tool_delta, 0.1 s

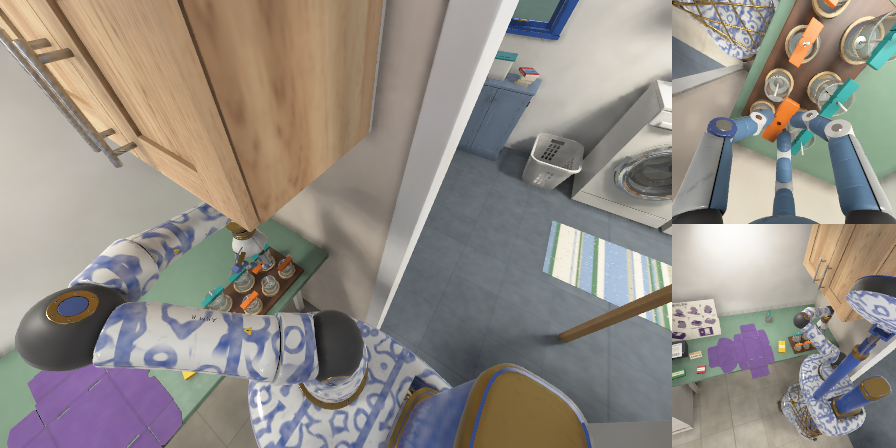R -234 659 399, 3 100 -1, -83 3 56, 20, tips 0 -22 147, 13 8 146, -14 8 146. Base. Head -54 50. Camera 1593, 0 77 64, 100 0 0

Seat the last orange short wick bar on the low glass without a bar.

R508487514502500502485t500506497i498496499m500496499 B500500500
